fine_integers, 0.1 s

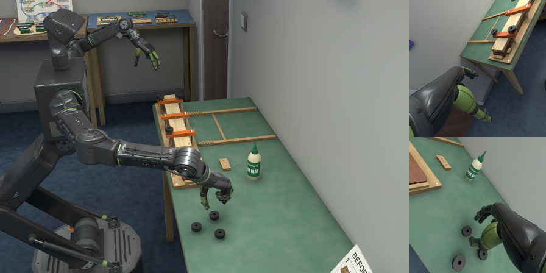R 486 -607 68, 0 0 -100, 92 39 0, 44, tips 15 17 124, 24 76 125, 7 76 125, -10 40 66, -22 39 60. L 371 436 152, 1 0 -100, -84 55 0, 96, tips 15 12 123, 24 -104 125, 6 -107 125, -10 -40 66, -21 -39 60. Base. Camera 235 -1685 916, 17 86 -48, 98 -20 0
48609,-60742,6828,17398,26143,12,4410,1487,1736,12407,2368,7646,12498,662,7646,12502,-1016,3984,6607,-2171,3932,5960,37078,43639,15159,-14945,27546,-4,9600,1495,1202,12303,2358,-10438,12477,596,-10656,12499,-1006,-4002,6575,-2104,-3881,5960,0,0,0

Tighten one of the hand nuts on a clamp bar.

48620,-60698,5018,17403,26088,-19,4442,1550,1693,12405,2366,7651,12495,659,7651,12498,-1018,3968,6590,-2147,3933,5974,37064,43666,15159,-14944,27546,-15,9600,1502,1177,12357,2359,-10563,12484,634,-10625,12490,-1016,-4007,6577,-2069,-3874,5961,-4,8,-1
